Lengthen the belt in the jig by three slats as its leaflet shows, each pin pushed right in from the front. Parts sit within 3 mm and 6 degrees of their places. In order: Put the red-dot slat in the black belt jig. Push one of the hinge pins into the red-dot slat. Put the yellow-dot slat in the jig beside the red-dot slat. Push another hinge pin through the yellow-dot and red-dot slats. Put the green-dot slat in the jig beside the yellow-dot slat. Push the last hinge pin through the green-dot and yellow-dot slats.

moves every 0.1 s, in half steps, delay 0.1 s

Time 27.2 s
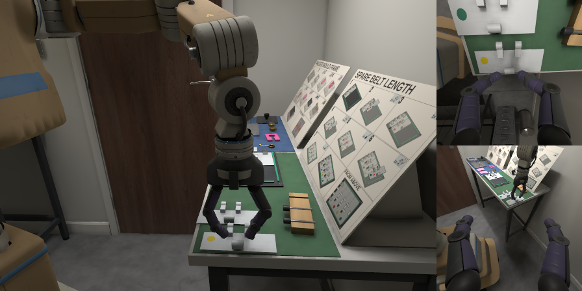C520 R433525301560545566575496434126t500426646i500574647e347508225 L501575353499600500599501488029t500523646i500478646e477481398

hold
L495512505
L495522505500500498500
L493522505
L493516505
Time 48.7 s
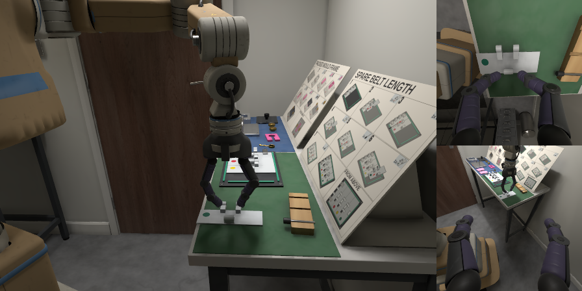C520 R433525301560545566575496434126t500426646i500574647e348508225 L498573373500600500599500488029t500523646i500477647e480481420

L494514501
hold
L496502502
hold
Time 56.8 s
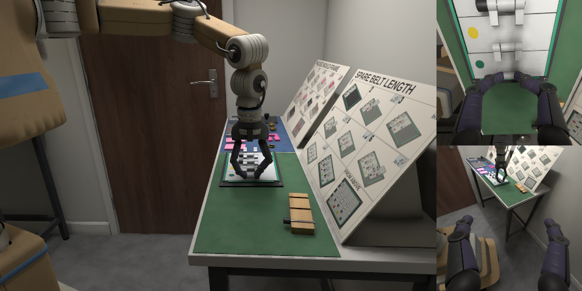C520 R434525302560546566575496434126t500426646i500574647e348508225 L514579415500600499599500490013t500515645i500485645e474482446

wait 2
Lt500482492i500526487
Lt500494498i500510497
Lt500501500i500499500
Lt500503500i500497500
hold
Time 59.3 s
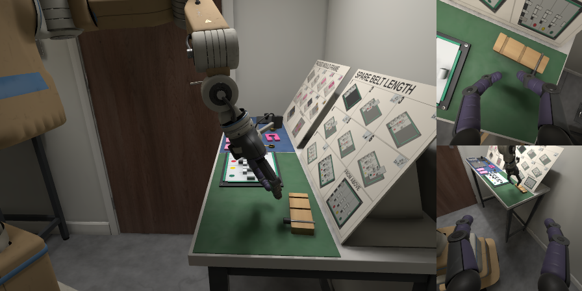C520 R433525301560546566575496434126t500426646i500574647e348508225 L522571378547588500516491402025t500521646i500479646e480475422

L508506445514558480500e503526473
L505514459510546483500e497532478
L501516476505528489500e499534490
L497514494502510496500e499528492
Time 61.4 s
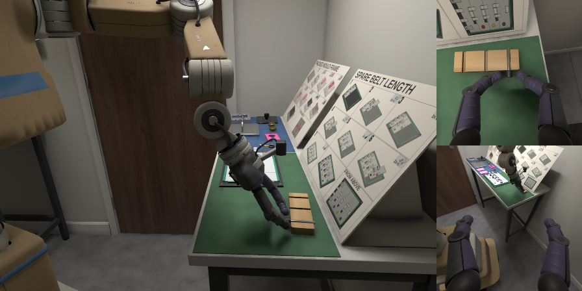C520 R433525301560546566575496434126t500426646i500574647e347508225 L524579367555583489480500402026t500521646i500479646e480484419

L496504502
hold
hold
hold
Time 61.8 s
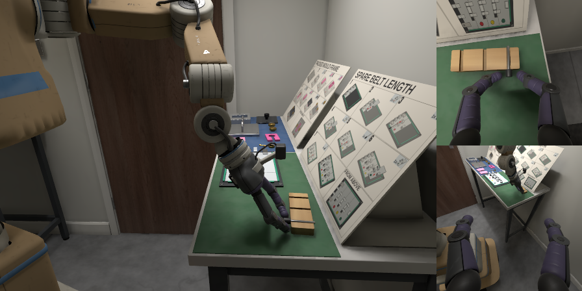C520 R433525301560545566575496434126t500426646i500574647e347508225 L524580367555583489480500402026t500521646i500479646e480485419

Lt500496500i500504500
hold
Lt500496500i500505500
Lt500496500i500505500
Lt500496500i500505500
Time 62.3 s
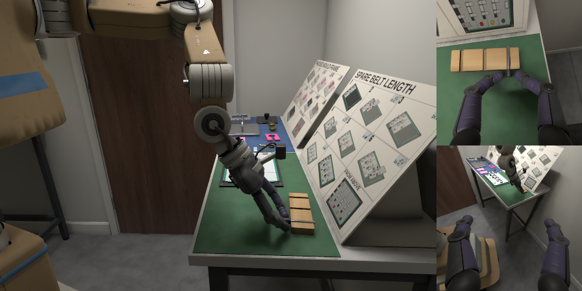C520 R433525301560545566575496434126t500426646i500574647e347508225 L524580367555583489480500402017t500517646i500483646e480485419

Lt500496500i500505500
Lt500496500i500505500
Lt500498500i500502500
Lt500497498i500506497
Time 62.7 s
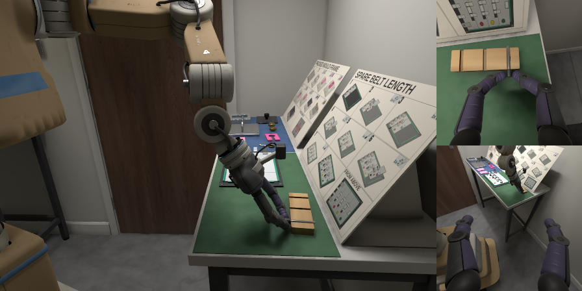C520 R433525301560545566575496434126t500426646i500574647e347508225 L524580367555583489480500402009t500513646i500487647e480485419

Lt500493497i500512495
Lt500490495i500516492
Li500515493
L496488502t500490496
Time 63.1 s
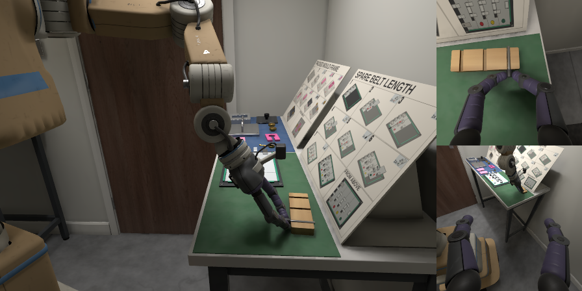C520 R433525301560545566575496434126t500426646i500574647e347508225 L524580367555583489480500402007t500512645i500489646e480485419

L496470504
L488464522500498500500
L472470552500496502500
L461480577500496504500
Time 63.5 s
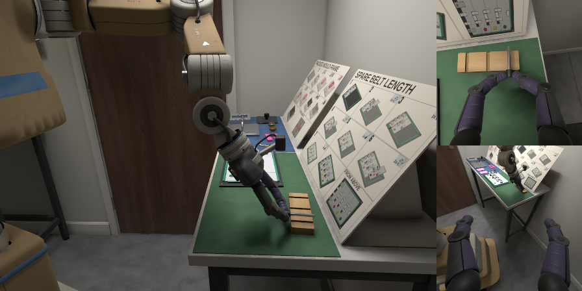C520 R433525301560545566575496434126t500426646i500574647e347508225 L523575370555583489481500402006t500512645i500489646e480480425

L454492592500496504500
L453500594500496504500e483506581
L451500598502496504500e476510585
L451500598502496504500e467506580
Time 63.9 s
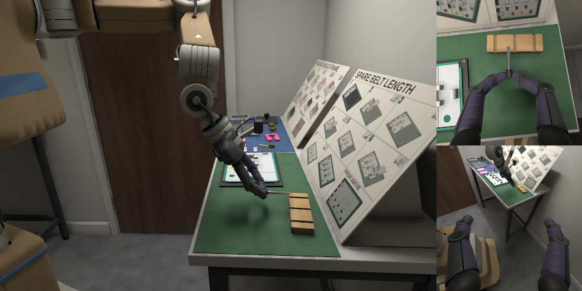C520 R433525301560545566575496434126t500426646i500574647e347508225 L514573389553584490483499401006t500512645i500489646e475480445

L451500596501494506500e459508583
L451500596e448510587
L453498594502496504500e443510583
L453498594502496504500e436504576
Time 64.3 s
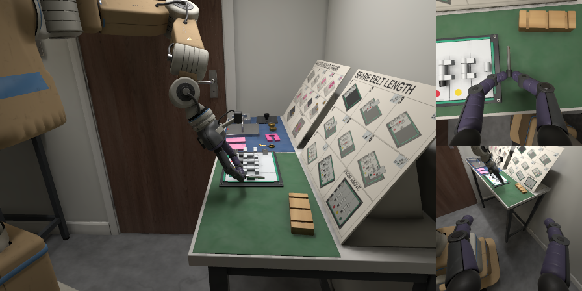C520 R433525302560546566575496434126t500426646i500574647e348508225 L504573409551586493486499401006t500512645i500489646e462481466

L453500594500496504500
L459506579500496502500
L469516562500496502500
L480522539
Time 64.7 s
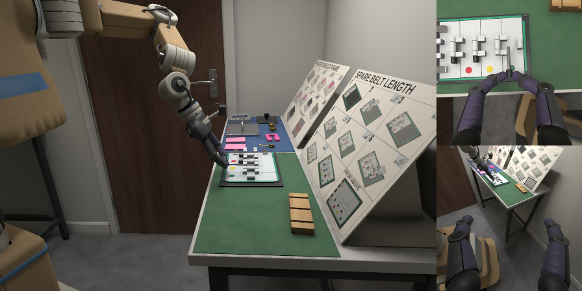C520 R433525302560546566575496434126t500426646i500574647e348508225 L495574427549587495490500401006t500512645i500489646e446482480

L490520517
L495514505
L496508500
L496504500
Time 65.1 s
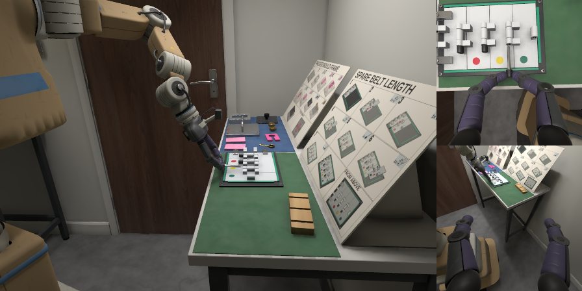C520 R434525302560546566575496434126t500426646i500574647e348508225 L493577430549587495490500400006t500512645i500489646e444482481

hold
hold
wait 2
L496502500
hold
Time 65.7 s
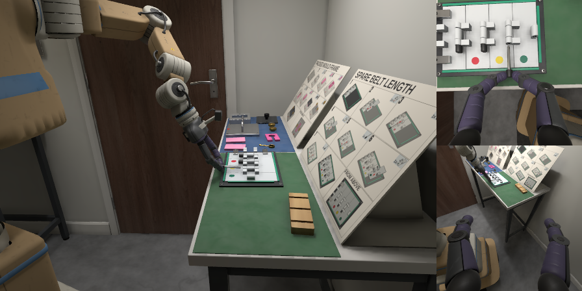C520 R434525302560546566575496434126t500426646i500574647e348508225 L493578430549587495490500400006t500512645i500489646e444482481

hold
hold
L500502500500502498500
L504504500500502496500
L506502499
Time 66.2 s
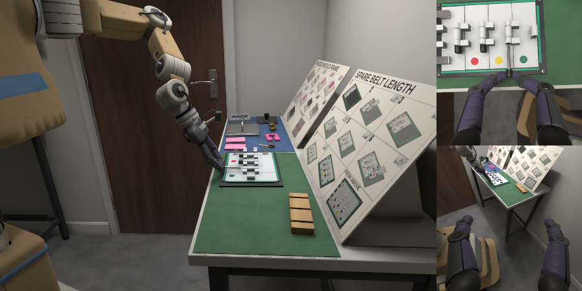C520 R434525302560546566575496434126t500426646i500574647e348508225 L494578430550587495489500401006t500512645i500489646e445482481

L506500499
L506500499
hold
hold
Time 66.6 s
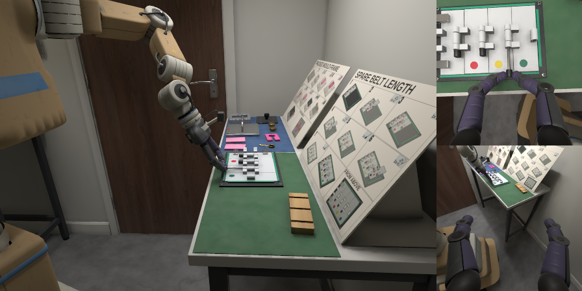C520 R434525302560546566575496434126t500426646i500574647e348508225 L496579430550586495489500401006t500512645i500489646e446482480

L498500500
hold
hold
L500500502500500496500i500513494
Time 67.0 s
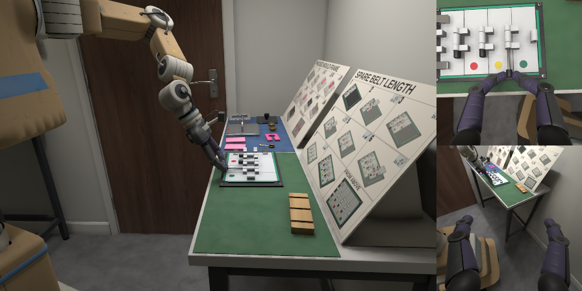C520 R434525302560546566575496434126t500426646i500574647e348508225 L496579430550586495489500401006t500512645i500489646e446483480

L506500501499500494500t500492497i500512495
L512502501499500494500i500511496
L514502500499500494500t500493497i500510496
L516502500499500494500
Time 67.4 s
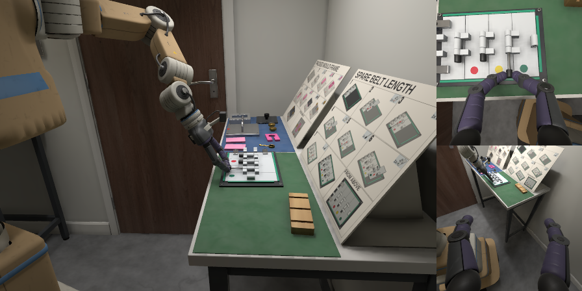C520 R434525302560546566575496434126t500426646i500574647e348508225 L499579430553584494490500401007t500512645i500489646e446483479

L518502498499500494500i500510496
L520502498t500494498i500509496
L522502499
L520504500500500498500
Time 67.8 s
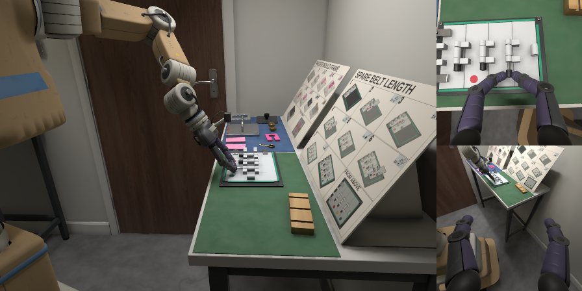C520 R433525302560546566575496434126t500426646i500574647e348508225 L504579429555583494490500401007t500512645i500488646e448483478

L516504500
L508504501500500498500t500496499i500507498
L506504501t500495498i500508497
hold
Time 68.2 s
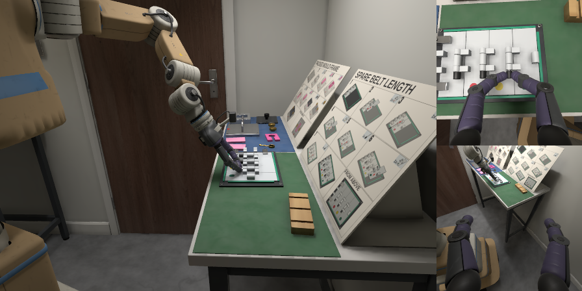C520 R433525302560546566575496434126t500426646i500574647e348508225 L506579429557582494490500401005t500511645i500489646e450483477

hold
L496502502t500497499i500506498
L496500502t500499500i500502500
L496494502t500501500i500499500
L496482502t500503500i500497500
L490460501t500505500i500495500
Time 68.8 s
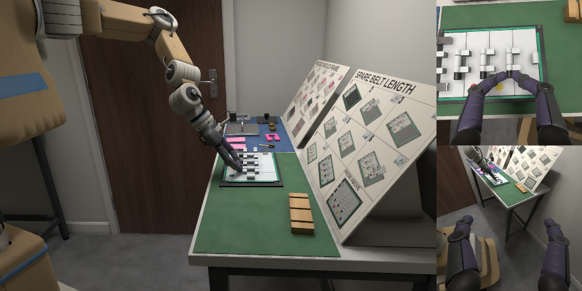C520 R434525302560546566575496434126t500426646i500574647e348508225 L506578429556582494490500401007t500512645i500489646e449483478

L482440502t500517500i500483500
L466436504t500518501i500481501
L454440505
L457452507t500506500i500492500
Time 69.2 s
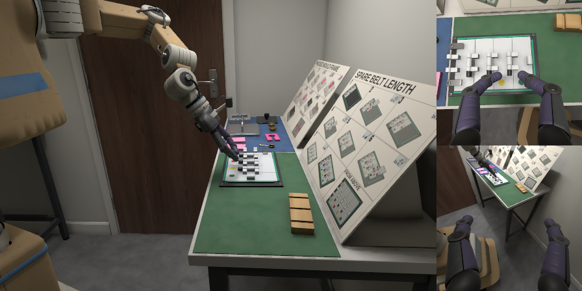C520 R434525302560546566575496434126t500426646i500574647e348508225 L502566429557582494490500401040t500529646i500473646e440481483

L464466506t500503500i500496500
L472478505
L482486502
L488492501
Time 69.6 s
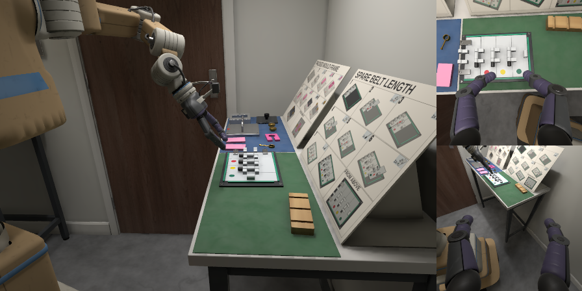C520 R434525302560546566575496434126t500426646i500574647e348508225 L495559430557582494490500401049t500533646i500467646e436480485

hold
hold
L496500502
hold
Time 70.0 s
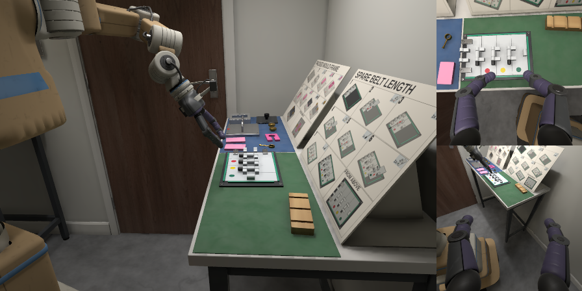C520 R434525302560546566575496434126t500426646i500574647e348508225 L495558430557582494490500401050t500534646i500467646e436480485

hold
hold
hold
hold
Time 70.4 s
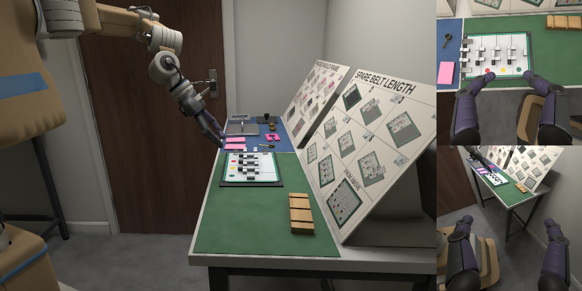C520 R434525302560546566575496434126t500426646i500574647e348508225 L495558430556582494490500401050t500534646i500467646e436480485

hold
hold
hold
hold
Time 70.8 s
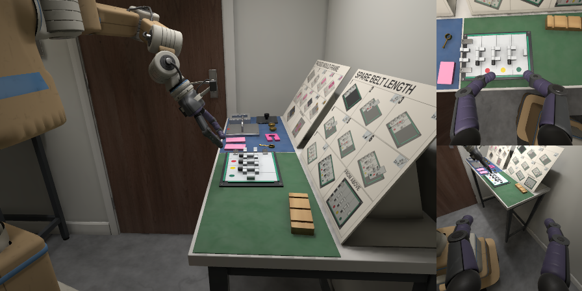C520 R434525302560546566575496434126t500426646i500574647e348508225 L495558430556582494490500401050t500534646i500467646e436480485

done
